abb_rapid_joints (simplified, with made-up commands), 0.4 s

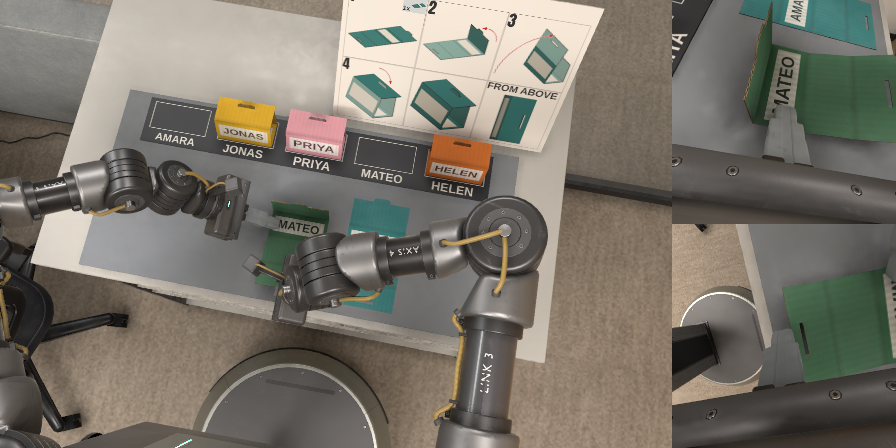R joints 92 8 -104 122 -59 -13 -69, 368 27 827, 0 34 -94, 100 -2 0, 0. L joints 78 39 -106 102 -25 13 -120, 498 73 800, -1 -77 -63, -100 2 0, 0. Torso joints 662. Base. Camera 269 -106 1879, 22 5 -97, 17 -99 -1
T_ROB_R: MoveAbsJ [91.6,7.8,-104.2,121.5,-58.6,-13.2,-69.0], v10, fine, tool0;
T_ROB_R: g_MoveTo 0.0;
T_ROB_L: MoveAbsJ [78.1,38.7,-105.6,101.6,-25.4,12.8,-120.0], v10, fine, tool0;
T_ROB_L: g_MoveTo 0.0;
Set_torso [661.6];
Set_base [0.0,0.0,0.0];

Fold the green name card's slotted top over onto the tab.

T_ROB_R: MoveAbsJ [91.1,7.6,-104.1,121.7,-58.9,-14.0,-68.7], v10, fine, tool0;
T_ROB_L: MoveAbsJ [77.9,38.4,-105.9,101.1,-25.7,12.7,-120.0], v10, fine, tool0;
Set_base [0.1,0.0,0.0];
